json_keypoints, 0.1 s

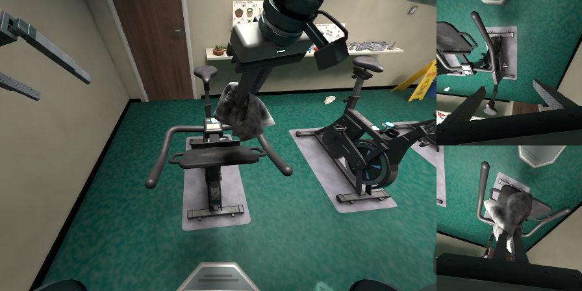R 477 -57 1307, 39 17 -91, -40 92 0, 10. L 508 398 1325, 45 -12 -88, -18 96 -22, 128. Base. Head 0 47. Camera 134 3 1511, 68 0 -73, 0 -100 0
{"right": {"points": [430.5, -76.8, 1416.1, 483.5, -70.9, 1307.6, 471.4, -43.1, 1307.4]}, "left": {"points": [453.6, 412.5, 1431.2, 494.4, 468.8, 1308.6, 520.9, 327.0, 1341.5]}, "base": [0.0, 0.0, 0.000], "head": [0.000, 0.820]}

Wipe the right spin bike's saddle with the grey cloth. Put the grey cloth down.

{"right": {"points": [430.8, -77.7, 1416.0, 482.8, -69.2, 1307.5, 472.5, -45.7, 1307.4]}, "left": {"points": [453.7, 411.5, 1431.4, 494.6, 468.0, 1308.8, 521.1, 326.1, 1341.7]}, "base": [10.2, -49.3, 0.052]}
